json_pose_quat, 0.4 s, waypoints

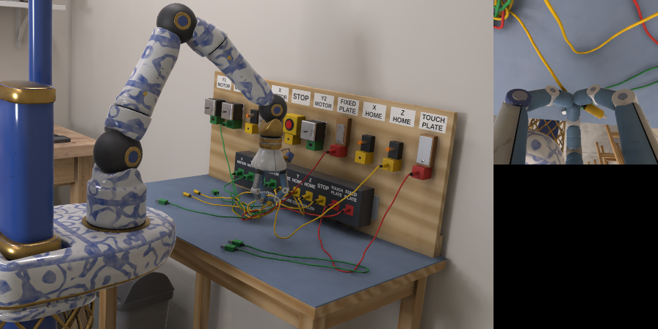R 445 -113 110, -1 -3 -100, -37 -93 3, 1, tips 0 -12 131, 8 1 134, -6 0 134. Base. Camera -689 -1252 582, 66 71 -23, 74 -67 7
{"arm": {"position": [0.445, -0.113, 0.110], "rotation": [0.015, 0.982, -0.187, -0.004], "gripper": 0.001, "thumb": [0.000, -0.012, 0.131], "index": [0.008, 0.001, 0.134], "middle": [-0.006, 0.000, 0.134]}, "base": [0.000, 0.000, 0.000]}

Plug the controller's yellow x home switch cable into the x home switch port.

{"arm": {"position": [0.461, -0.141, 0.150], "rotation": [0.034, 0.996, 0.081, 0.000], "gripper": 0.000, "thumb": [0.000, -0.007, 0.129], "index": [-0.006, -0.003, 0.125], "middle": [0.007, -0.004, 0.125]}}
